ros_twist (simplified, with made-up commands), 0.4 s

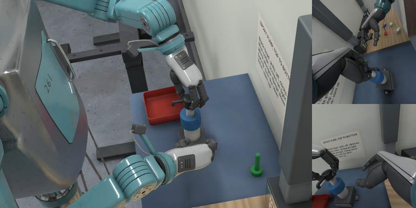R 409 -108 172, 22 79 -57, 97 -26 0, 20, tips 15 22 125, 16 71 125, 6 44 74. L 409 15 187, -1 0 -100, -55 84 0, 23, tips 16 -28 124, 21 -66 125, 4 -66 125. Camera 337 -719 955, -1 70 -72, 98 -12 -13

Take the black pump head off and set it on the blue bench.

right_twist: {linear: {x: 0.000, y: 0.000, z: 0.000}, angular: {x: 0.00, y: 0.00, z: 0.00}}
right_gripper: {position: 0.020}
right_thumb: {thumb_x: 0.000, thumb_y: 0.000, thumb_z: 0.000}
right_index: {index_x: 0.000, index_y: 0.000, index_z: 0.000}
right_middle: {middle_x: 0.000, middle_y: 0.000, middle_z: 0.000}
left_twist: {linear: {x: 0.002, y: 0.001, z: 0.022}, angular: {x: 0.00, y: 0.00, z: 0.00}}
left_gripper: {position: 0.008}
left_thumb: {thumb_x: 0.001, thumb_y: -0.012, thumb_z: -0.006}
left_index: {index_x: 0.000, index_y: 0.011, index_z: -0.005}
left_middle: {middle_x: 0.001, middle_y: 0.003, middle_z: -0.001}
